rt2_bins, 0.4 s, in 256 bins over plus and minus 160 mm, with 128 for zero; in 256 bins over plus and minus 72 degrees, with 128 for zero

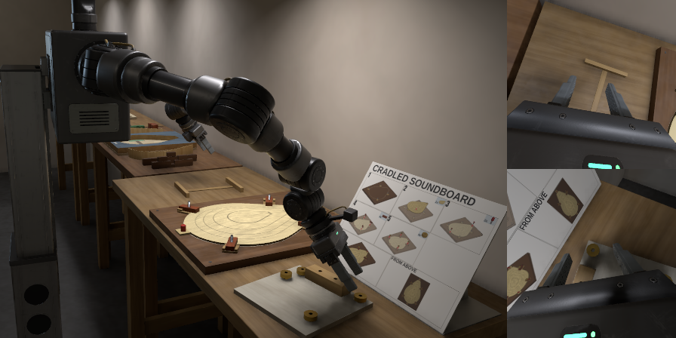R 553 -593 70, 45 -42 -79, -68 -73 0, 77. L 532 401 154, 60 8 -80, 13 -99 0, 56. Base. Camera -91 -1453 593, 39 88 -26, 92 -40 4

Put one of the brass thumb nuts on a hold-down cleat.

0 128 127 127 128 128 128 165 128 128 128 128 128 128 126 128 128 128
